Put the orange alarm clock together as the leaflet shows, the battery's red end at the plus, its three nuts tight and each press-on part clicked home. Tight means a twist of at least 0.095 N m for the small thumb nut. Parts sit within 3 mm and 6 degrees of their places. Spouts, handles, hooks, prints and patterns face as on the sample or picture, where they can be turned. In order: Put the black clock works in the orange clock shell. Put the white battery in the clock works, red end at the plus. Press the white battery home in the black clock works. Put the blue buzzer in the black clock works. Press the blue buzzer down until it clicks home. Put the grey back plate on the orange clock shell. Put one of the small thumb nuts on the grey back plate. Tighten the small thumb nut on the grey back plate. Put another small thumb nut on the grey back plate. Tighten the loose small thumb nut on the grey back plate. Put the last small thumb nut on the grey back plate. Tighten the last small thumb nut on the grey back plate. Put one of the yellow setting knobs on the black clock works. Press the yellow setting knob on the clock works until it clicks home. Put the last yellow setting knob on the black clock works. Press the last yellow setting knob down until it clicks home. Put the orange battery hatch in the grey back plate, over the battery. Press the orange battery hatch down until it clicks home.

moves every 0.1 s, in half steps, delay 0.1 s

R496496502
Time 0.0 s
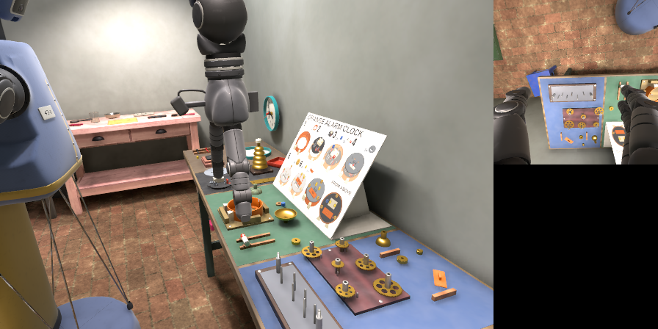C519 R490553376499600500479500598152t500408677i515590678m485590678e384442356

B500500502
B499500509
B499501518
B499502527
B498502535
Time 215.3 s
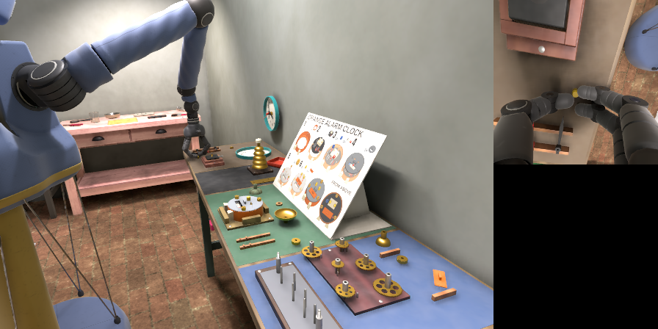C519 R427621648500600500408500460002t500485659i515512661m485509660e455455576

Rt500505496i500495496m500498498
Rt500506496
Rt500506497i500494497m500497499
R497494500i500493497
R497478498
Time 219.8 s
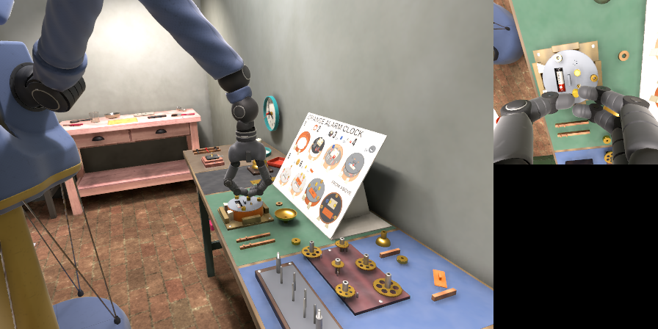C519 R496602474499600501600501509000t500486659i515513661m485506658e429436434

hold
hold
hold
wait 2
R498498503
R498498503
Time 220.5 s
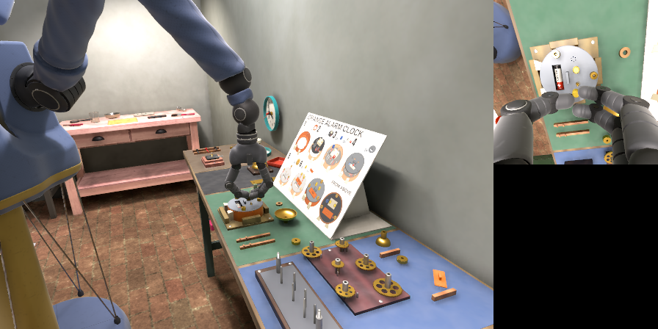C519 R496603473499600500600501510000t500486659i515513661m485506658e429436434

hold
hold
R501504506501500498500
R501512508504500498500e516516502
R501516506e517518501
R500516503501500498500e517520498
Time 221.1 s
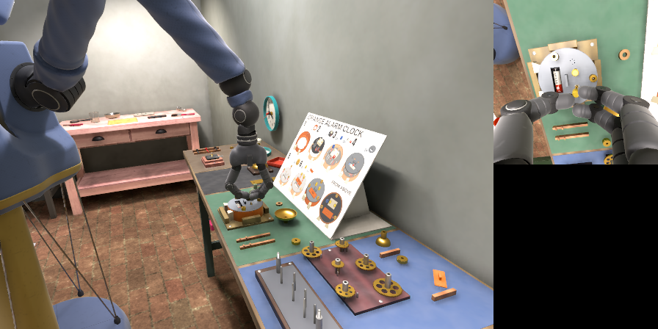C519 R497605474500600502600500510000t500486659i515513661m485506658e430438434

R499512502501500498500e514518498
R497508500
hold
R499498502
hold
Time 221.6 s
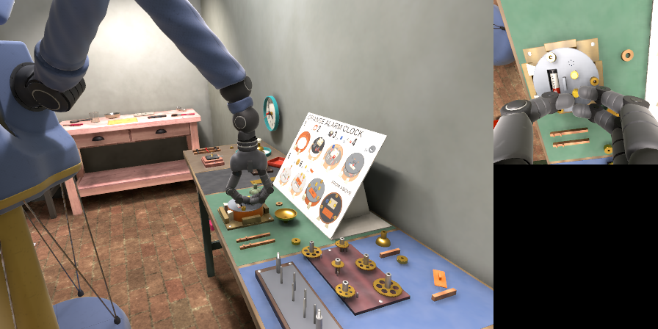C519 R497608475501600503600499510000t500486659i515513661m485506658e431439434

hold
Rt500504498i500493496
Rt500501500i500497499
Rt500499500i500501500m500501500
Rt500498500i500502500m500502500
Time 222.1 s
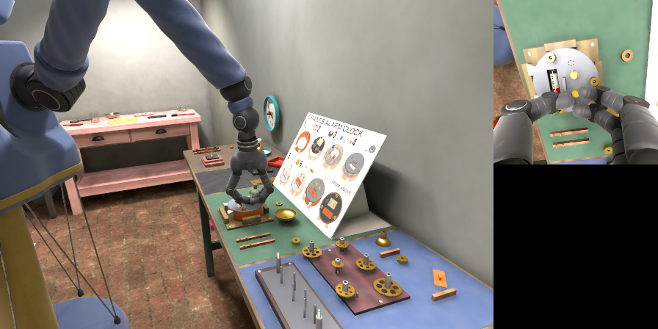C519 R497608475501600503600499510000t500486659i515512661m485506658e431439434

Rt500496500i500504500m500504500
Rt500495500i500505500m500505500
R499496502t500497500i500503500m500508501
Rm500507502
R497496500
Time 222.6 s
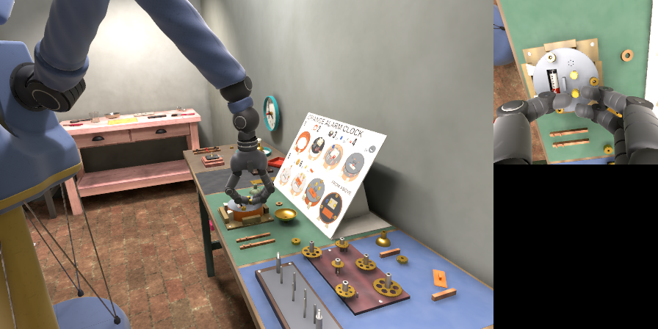C519 R497608475501600503600499510011t500481659i515517661m485512658e431439434

Ri500500499m500503501
Rt500501500
R499488502
R499480502
R504482505498500496500
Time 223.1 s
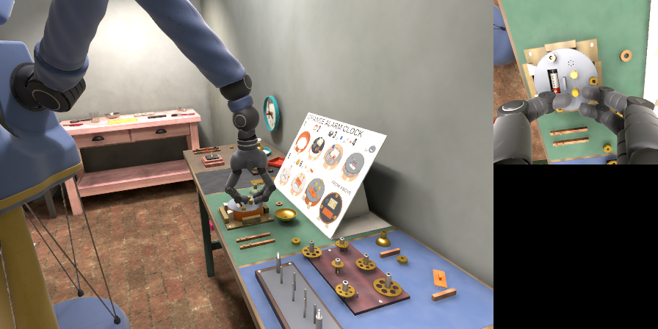C519 R497606475501600503600499510012t500482659i515517660m485516660e430438434

R510490510498500493500
R515498514498500493500
R516500512498500493500
R509500507499500494500
hold
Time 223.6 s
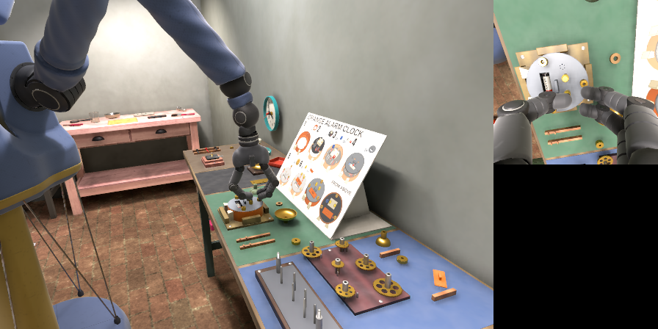C519 R501606477507600501599493510012t500482659i515517660m485516660e431438434

hold
hold
hold
R497500500
R497504500
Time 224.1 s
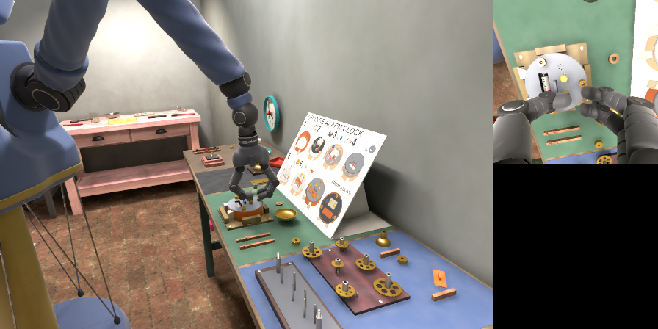C519 R501606477507600501599493510012t500482659i515517660m485516660e431438434

R499506502
R499508502
R499510502
R499512502
R500514500t500498502
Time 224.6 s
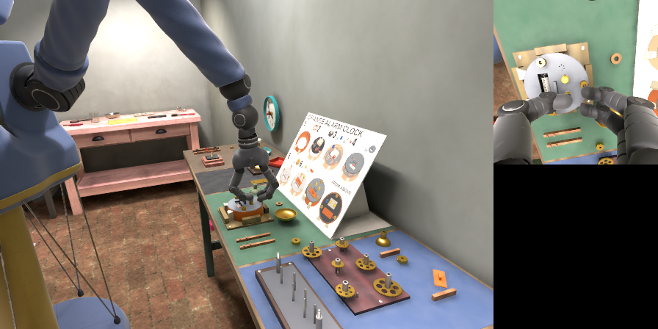C519 R500607477507600501599493510010t500484656i515517660m485516660e432439434

R502518501t500497503
R502520501t500496505
R502522501
R502526501t500495507
R503530502t500495508
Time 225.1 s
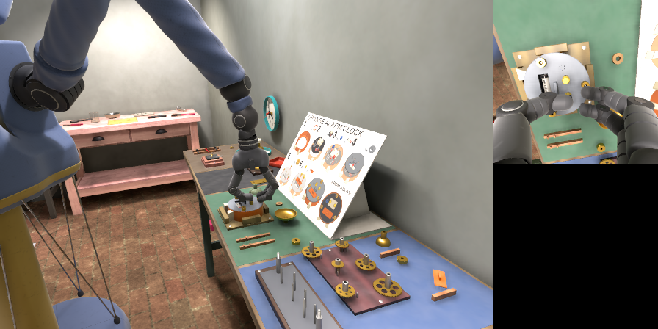C519 R500608477506600501599494510009t500485653i515517660m485516660e433440435

R503530502t500494510
R502498501t500493512
Rt500492513
Rt500492510
Rt500492509
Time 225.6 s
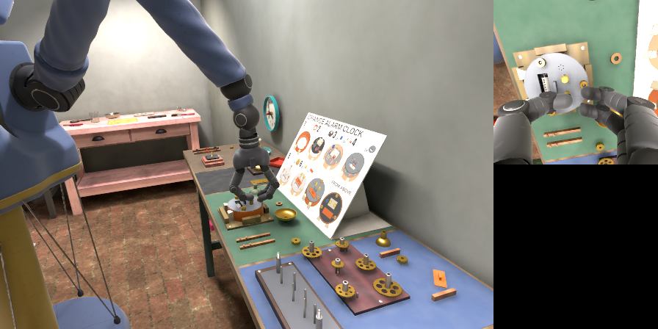C519 R501607477506600501599494510011t500483659i515517660m485516660e432439435

hold
hold
R501496498t500490507m500501500
R507480491t500489507
R523478470498496496500t500491504
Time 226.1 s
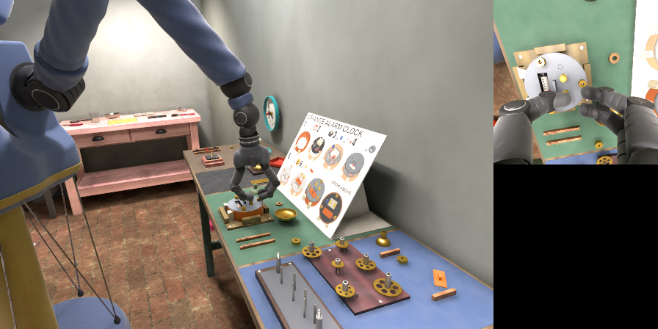C519 R502605476506600501599494510017t500477665i515517660m485517660e431438434

R539482449496490495500t500497499
R553488432495486494500t500505494
R563494422494486495500t500507493
R569500417492484494500t500506495
R571502416492484494500
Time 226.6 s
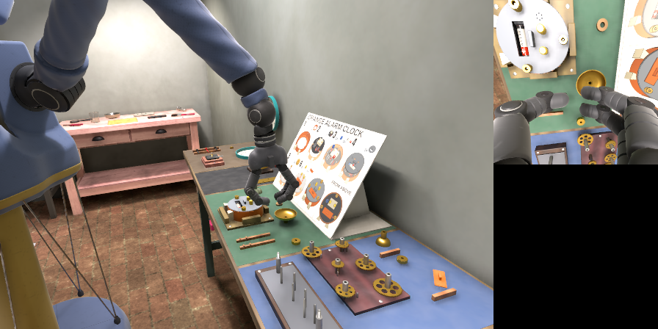C519 R517603457510599497597490522015t500479659i515517660m485517660e432438436

R572500414492482491500
R571498416491482493500
R571498418491482493500e540528521
R574498421491480493500
R576498422489480491500
